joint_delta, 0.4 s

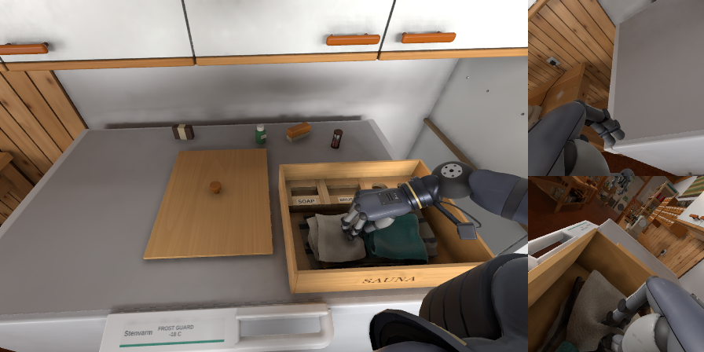R joints 95 114 -117 120 135 -53 -87, 295 -372 54, 13 28 -95, 39 86 31, 3, tips 15 35 125, 25 52 126, 7 54 126, -10 43 56, -22 42 51. L joints 82 97 -77 127 75 -63 34, 426 387 176, 0 0 -100, -100 0 0, 36, tips 15 -22 124, 24 -73 126, 7 -72 125, -10 -40 66, -21 -40 59. Torso joints 715. Base. Head -27 45. Camera 118 -56 547, 63 -31 -71, -45 -89 -1

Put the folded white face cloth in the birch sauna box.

R488504502480482486490497t506547473i491474487m498478486r500500500l500499501 L500498501500499498502501t500500500i500500500m500500500r500500500l499500500 B500500500 E500500
